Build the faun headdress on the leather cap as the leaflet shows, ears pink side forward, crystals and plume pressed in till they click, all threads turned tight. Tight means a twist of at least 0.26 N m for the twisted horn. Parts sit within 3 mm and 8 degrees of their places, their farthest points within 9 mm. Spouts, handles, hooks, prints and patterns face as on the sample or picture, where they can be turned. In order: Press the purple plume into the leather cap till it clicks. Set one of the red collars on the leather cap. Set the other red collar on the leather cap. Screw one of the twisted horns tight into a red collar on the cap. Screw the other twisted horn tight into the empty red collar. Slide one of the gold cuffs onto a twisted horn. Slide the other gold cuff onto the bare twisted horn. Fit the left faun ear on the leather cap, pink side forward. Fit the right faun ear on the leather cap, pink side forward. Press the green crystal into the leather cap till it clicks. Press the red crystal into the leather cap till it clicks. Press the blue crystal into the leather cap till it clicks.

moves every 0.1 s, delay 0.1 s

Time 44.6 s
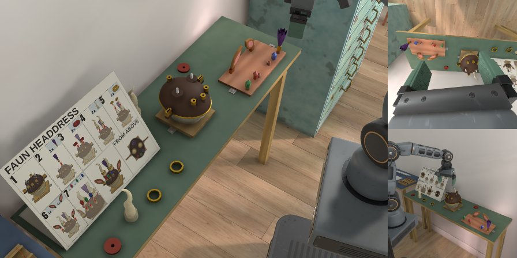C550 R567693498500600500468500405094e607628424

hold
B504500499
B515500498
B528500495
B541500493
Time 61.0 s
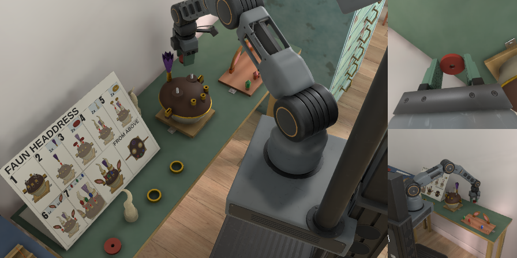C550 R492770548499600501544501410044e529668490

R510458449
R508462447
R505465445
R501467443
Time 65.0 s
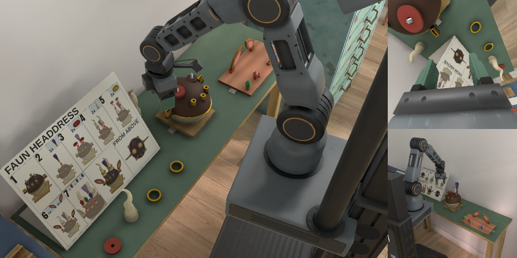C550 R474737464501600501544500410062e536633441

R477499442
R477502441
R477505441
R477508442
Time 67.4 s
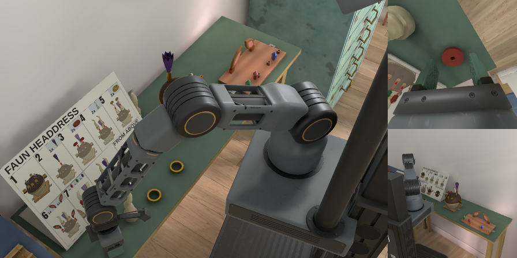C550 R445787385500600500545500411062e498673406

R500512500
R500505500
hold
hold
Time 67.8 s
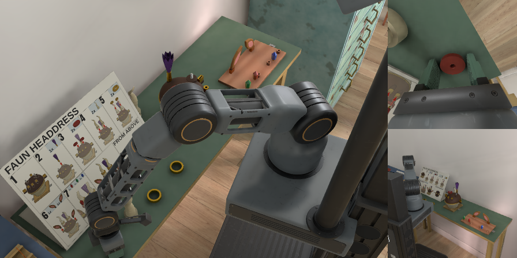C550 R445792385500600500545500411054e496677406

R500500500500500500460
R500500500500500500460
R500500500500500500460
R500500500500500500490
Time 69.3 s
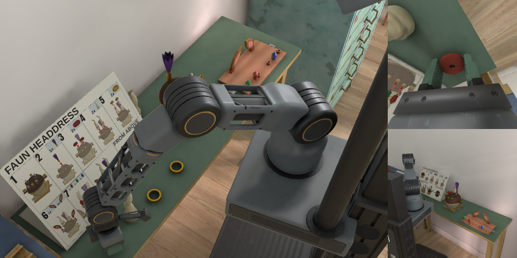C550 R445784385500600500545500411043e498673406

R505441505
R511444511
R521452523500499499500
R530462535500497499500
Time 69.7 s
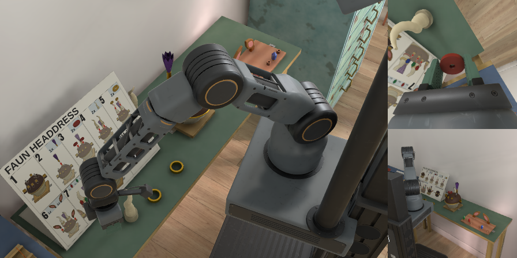C550 R448759389499600500545500411043e508656411

R534471543500497500500
R534477546500497500500
R534483548500496499500
R533486552501496499500
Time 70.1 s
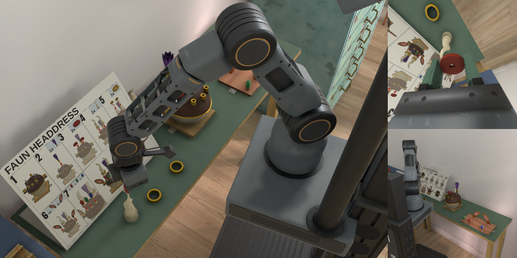C550 R462746408499600499549500413043e523640421

R532489554501497499500
R531492554501497499500
R528494555501496500500
R526495556500496500500
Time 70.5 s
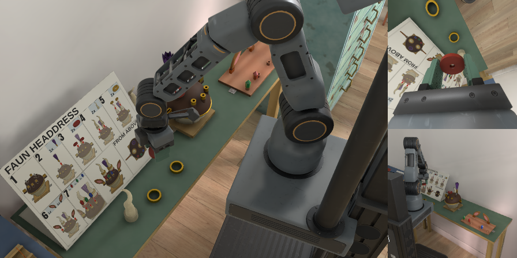C550 R476741431500600500554500416043e537633431

R525496557500497500500
R523498558501497499500
R521499559501497499500
R519500560501496500500
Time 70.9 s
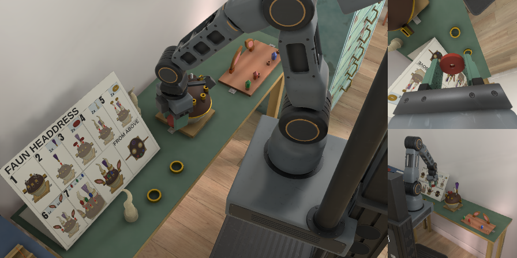C550 R487740457500600499558499419043e545630437

R516501561501496500500
R514503562501497500500
R512505563501496499500
R509506562501496499500
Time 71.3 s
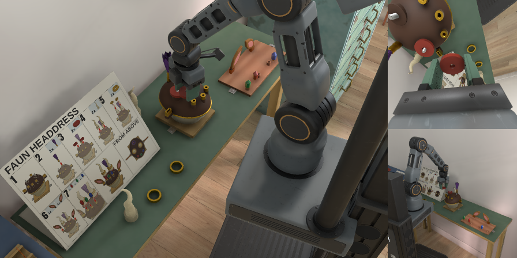C550 R494740483500600499563499422043e545631445

R506508558501497500500
R503509552501498500500
R501510537
R500510522501499500500
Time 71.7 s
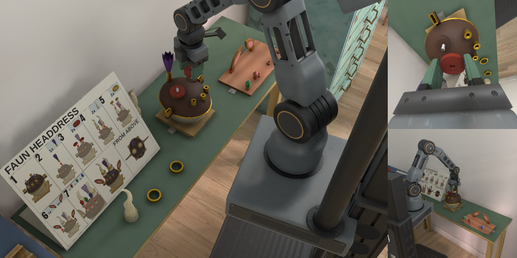C550 R496744507500600499566499425043e540636458

R500506511
hold
hold
R499500500
hold
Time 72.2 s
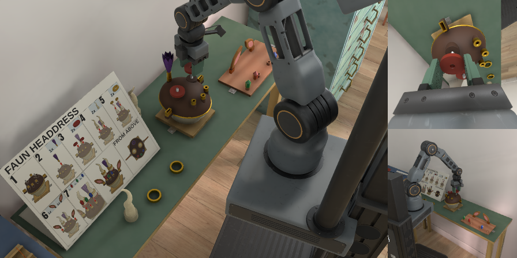C550 R496746511500600500566500425043e538639463

hold
R500507500
R500513500
R500513500
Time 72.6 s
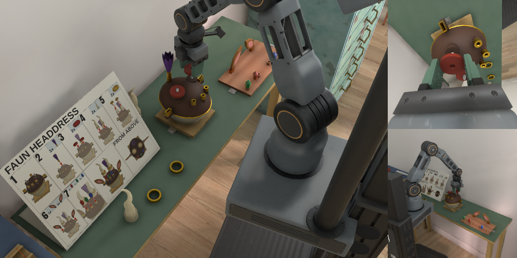C550 R496748511500600500566500425043e538639463

R500511499
R500509500
R500509500
R500509500
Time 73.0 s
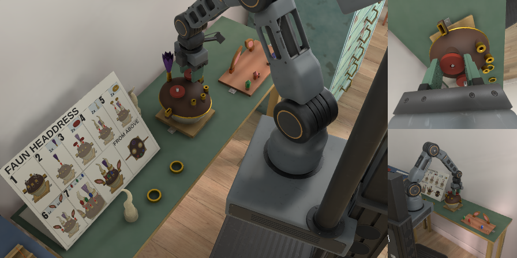C550 R496753511500600500566500425043e536641465

R500508500
R500505500
hold
hold
R500501500500500500512
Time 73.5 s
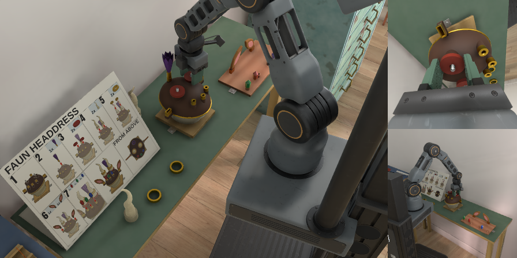C550 R496755510500600500566500425043e535643467

hold
hold
hold
hold
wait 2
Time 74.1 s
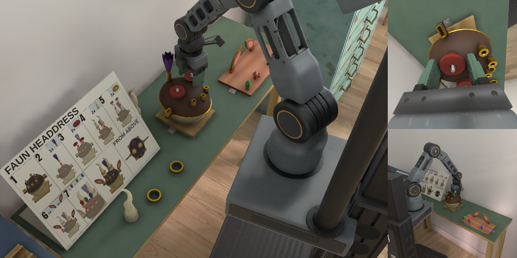C550 R496756511500600500566500425055e534643467

hold
R500486500
R500470500500500500493
R497453499
R491443498
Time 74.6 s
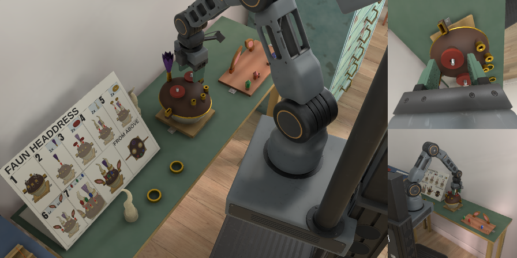C550 R496747510500600500566500425055e539638461

R481443497500503500500
R471451495500507500500
R462469494499519500500
R458488493499532500500
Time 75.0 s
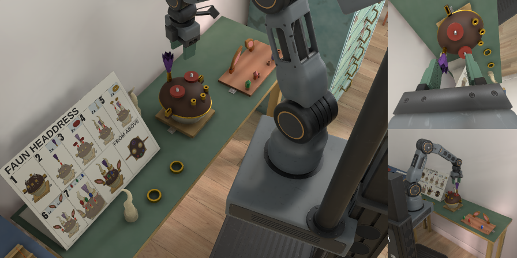C550 R488725509500600501562500422048e541635455

R457505494499538500500
R459516494500540500500
R461524494500540500500
R464528494500540501500
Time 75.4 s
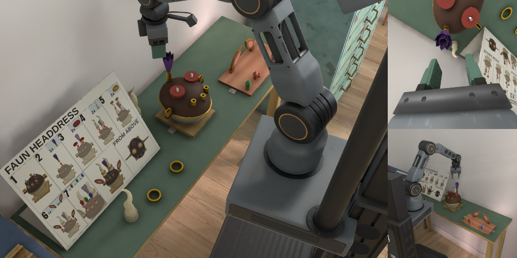C550 R467727506501600500505500400048e528643459

R467532495500539501500
R470535496500539500500
R475537496500536500500
R480536497500531501500
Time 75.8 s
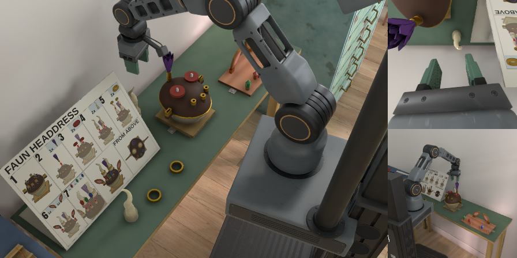C550 R455739504501600500454500411048e519650462

R487530498500520501500
R494522499500510500500
R498511500
hold
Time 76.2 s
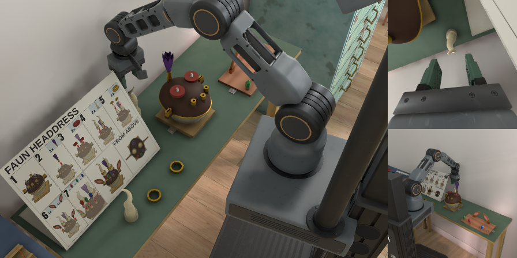C550 R449752502500600500428500431048e512659465

hold
hold
hold
R500510500500499500500
R501521500500497500500
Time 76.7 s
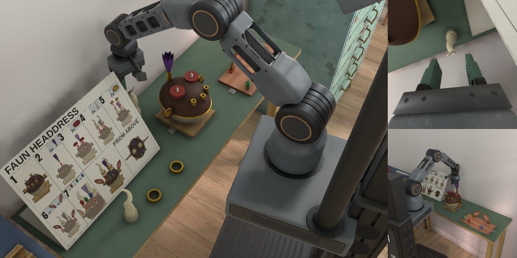C550 R449754502500600500428500431048e511659465

R500528500500496500500
R500528500501497501492
R500521499
R500513499
